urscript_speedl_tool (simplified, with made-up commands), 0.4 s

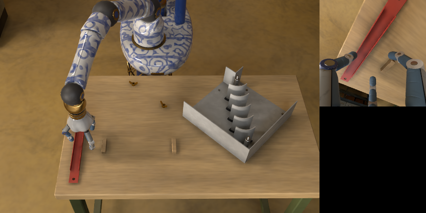R -275 1218 806, 2 100 -1, 100 -1 9, 83, tips 0 -50 147, 43 25 147, -43 25 147. Base. Camera 2141, 0 79 62, 100 -1 0

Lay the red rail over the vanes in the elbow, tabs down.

speedl(in_tool([0.000, -0.061, 0.014, 0.00, 0.02, 0.14]), a=5)
rq_move(106)
set_thumb([0.000, 0.000, 0.000])
set_index([0.000, 0.000, 0.000])
set_middle([0.000, 0.000, 0.000])
set_base([0.000, 0.000, 0.000])
